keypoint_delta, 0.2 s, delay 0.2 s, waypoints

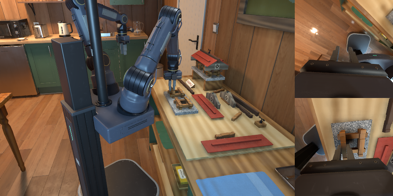R 156 526 1203, 0 100 0, 99 0 16, 15. L -173 327 1397, 0 100 0, 62 0 -78, 29. Base. Camera 610, -1 44 90, 100 1 0

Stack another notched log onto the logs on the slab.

R500504499515501503485501499 L500500499500500501501500502 B500500500
